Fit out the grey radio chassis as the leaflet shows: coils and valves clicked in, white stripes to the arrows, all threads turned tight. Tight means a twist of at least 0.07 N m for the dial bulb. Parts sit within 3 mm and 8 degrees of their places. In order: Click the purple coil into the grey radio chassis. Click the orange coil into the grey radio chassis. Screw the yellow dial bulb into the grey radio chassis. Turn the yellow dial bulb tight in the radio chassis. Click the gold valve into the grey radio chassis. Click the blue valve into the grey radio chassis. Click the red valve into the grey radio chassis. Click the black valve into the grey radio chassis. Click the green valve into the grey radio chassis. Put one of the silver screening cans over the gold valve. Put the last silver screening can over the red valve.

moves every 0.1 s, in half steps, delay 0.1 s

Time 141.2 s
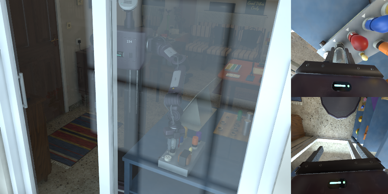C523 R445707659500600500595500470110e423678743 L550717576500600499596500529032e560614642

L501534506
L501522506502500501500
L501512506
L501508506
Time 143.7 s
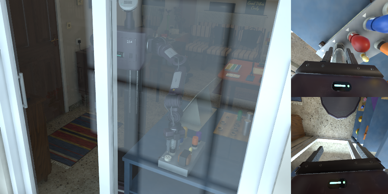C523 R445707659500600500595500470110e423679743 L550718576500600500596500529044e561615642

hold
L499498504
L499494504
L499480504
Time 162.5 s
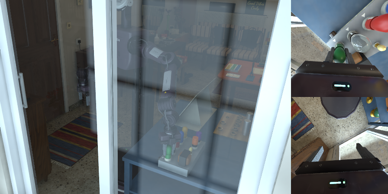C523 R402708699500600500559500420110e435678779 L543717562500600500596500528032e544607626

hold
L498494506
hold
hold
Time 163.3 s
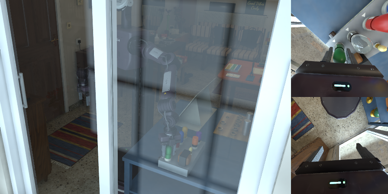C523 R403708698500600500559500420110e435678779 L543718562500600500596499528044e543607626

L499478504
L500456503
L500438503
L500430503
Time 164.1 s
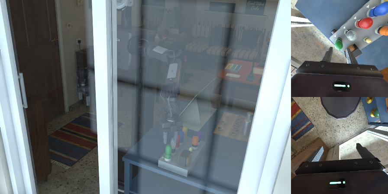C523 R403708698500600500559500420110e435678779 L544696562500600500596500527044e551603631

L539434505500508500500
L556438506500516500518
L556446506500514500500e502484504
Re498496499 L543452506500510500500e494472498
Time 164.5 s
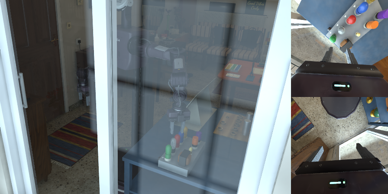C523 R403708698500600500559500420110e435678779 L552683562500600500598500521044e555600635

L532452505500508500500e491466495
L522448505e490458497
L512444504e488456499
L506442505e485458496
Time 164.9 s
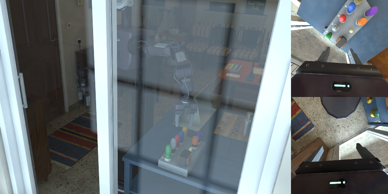C523 R403708698500600500559500420110e435678779 L560671562500600500599500515062e554592635

L502448504e485466496
L499458504e487474494
L499472504e490482497
hold
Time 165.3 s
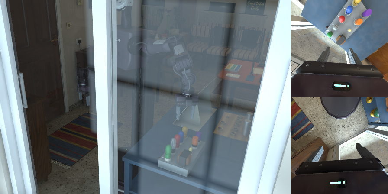C523 R403707698500600500559500420110e435678779 L560661562500600500599500515062e552584636

hold
hold
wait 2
L502500507
hold
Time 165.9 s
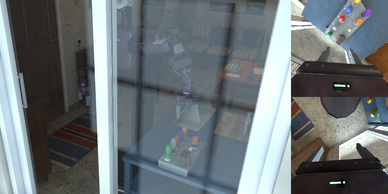C523 R403708698500600500559500420110e435678779 L560660562500600500599500515062e552583636

L501498506
hold
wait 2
B496497500
B490493500
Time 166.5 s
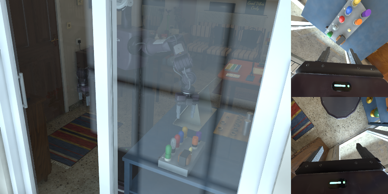C523 R403708698500600500559500420110e435678779 L560660562500600500599500516062e552582636

B483488500
B476484500
B469480499
B464476499
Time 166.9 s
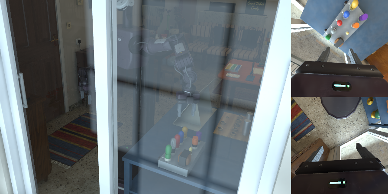C523 R405708706500600500559500420110e438678788 L563660570500600500599500516062e555582644

B459473500
B455470500
B451467499
B448465499
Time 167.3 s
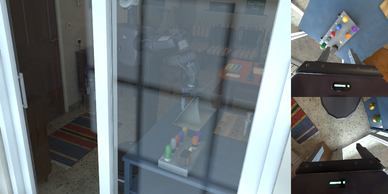C523 R411708723500600500559500420110e445678807 L569660587500600500599500515062e562582664

B445463499
B443462499
B442461499
B443461500
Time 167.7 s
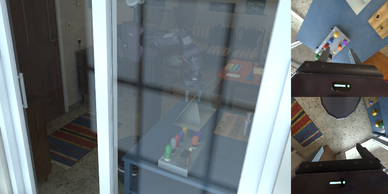C523 R422708754500600500559500419110e455678835 L579660617500600500599500515062e571582691

B443462500
B445463499
B447464499
B450466499
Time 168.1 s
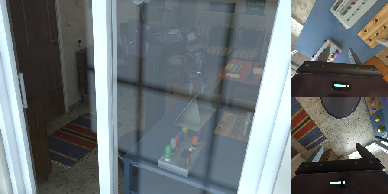C523 R432708783500600500559500419110e465678863 L589660646500600500599500515062e581583719

B453469500
B458472500
B464476499
B469479499
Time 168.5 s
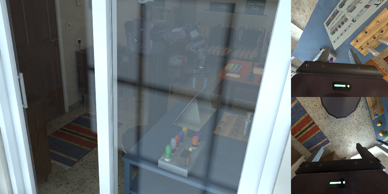C523 R441707807500600500559500419110e474678887 L598660670500600500599500515062e590583743

B475483500
B481487500
B488492500
B494497500
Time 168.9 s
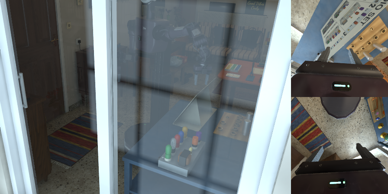C523 R446707820500600500559500419110e479678900 L602660683500600500599500515062e594583755

B495502500
B490509500
B481517501
B473525501
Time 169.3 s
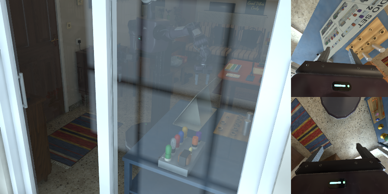C523 R448708821501600500559500419110e482678901 L604660683500600500599500515062e597583757

B465531501
B459536502
L499500504500500500500 B455540502
B453542501
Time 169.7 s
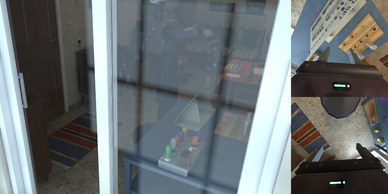C523 R469707819500600500559500419110e501678900 L626660682500600500599500515062e617583755

B452542501
B453541502
B455540502
B459537502
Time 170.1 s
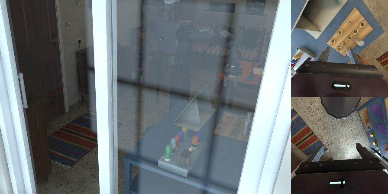C523 R497707815500600500559500420110e529678896 L654660680500600500599500516062e646582753

B464532501
B470526501
B478519501
B487511501
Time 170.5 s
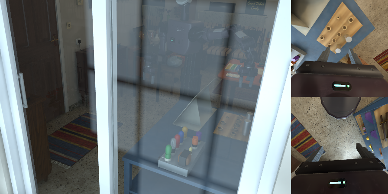C523 R519707813500600500560500420110e551678894 L677661678500600500599500516062e668582752

L493496505
hold
hold
hold
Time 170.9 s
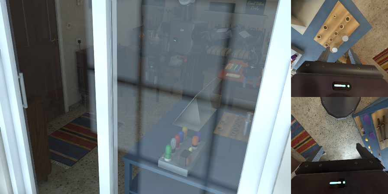C523 R523707813500600500560500420110e555678894 L682660678500600500599500516062e673582752

hold
hold
hold
hold
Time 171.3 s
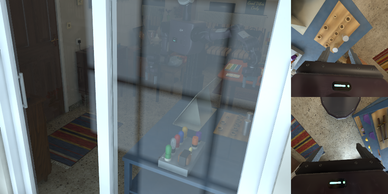C523 R523707813500600500560500420110e555678894 L681660678500600500599500516062e672583751

hold
hold
L502518504
L505540504e497506495
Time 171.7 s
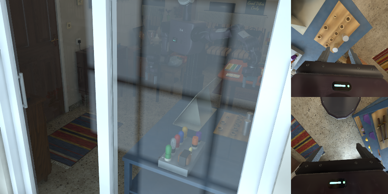C523 R523708813500600500560500420110e555678894 L681660678500600500599500516062e672582751

L509556505500502500500e495502496
L515558504500504500500e495510493
L518548504500516500500
L523536503500528500500
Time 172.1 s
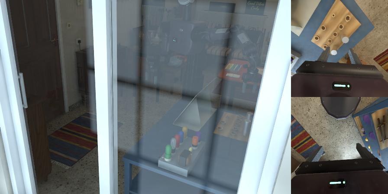C523 R523708813500600500560500420110e555678894 L683670678500600500599500515062e672584750

L525530504499534502500
L526528503497534500500
L522530505498534499500
L518534504500530500500
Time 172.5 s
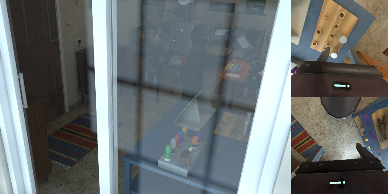C523 R523708813500600500560500420110e555678894 L687679678500600500600500494062e671587749

L513540503500520500500
L510544503498510499500
L508550503
L506552505
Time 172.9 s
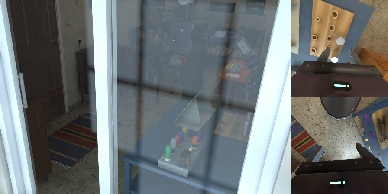C523 R523708813500600500560500420110e555678894 L691689677500600500597500475062e670591747

L505554507500500500500
L502552504
L500546503
L501534506
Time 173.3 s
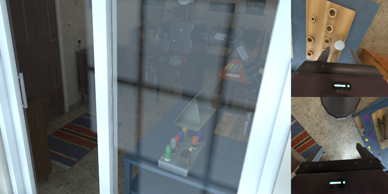C523 R523707813500600500560500420110e555678894 L692701677500600500597500474062e668599745

L501518506
L501504506
hold
hold
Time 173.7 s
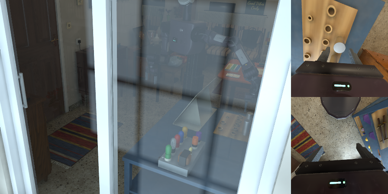C523 R523708813500600500560500420110e555678894 L693706677500600500597500475062e667603744

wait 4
L498496506
hold
hold
hold
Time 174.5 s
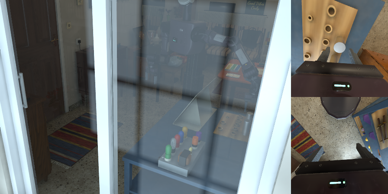C523 R523708813500600500560500420110e555678894 L692706677500600500597500475062e667603744

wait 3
L503514510
L503530512
L501536511
L501534506
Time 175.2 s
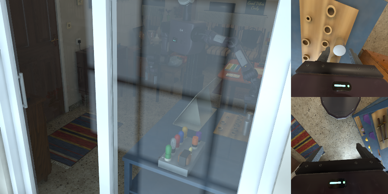C523 R523708813500600500560500420110e555678894 L693710678500600500597500475062e667604743

L499528504
L499520504
L501508506
hold
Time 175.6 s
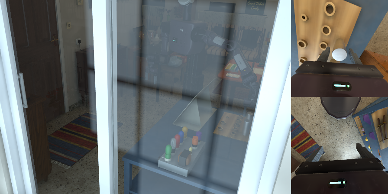C523 R523708813500600500560500420110e555678894 L693717678500600500597500475062e665610743

hold
L499498507500500500460
L499498507500500500460
L499498504500500500460
hold
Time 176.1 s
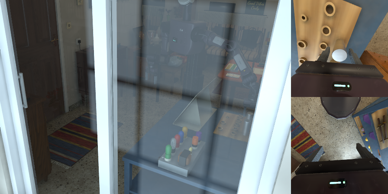C523 R523708813500600500560500420110e555678894 L693717678500600500597500475059e665610743

L499498507498500499460
L499498507498500499490
L501498506500500500490
L499498504499500502490
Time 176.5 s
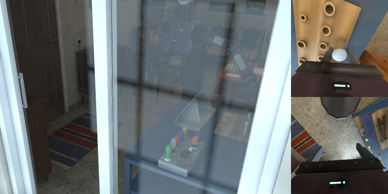C523 R523708813500600500560500420110e555678894 L693717678501600500597499475044e666610743

hold
L499498504500500500500
hold
hold
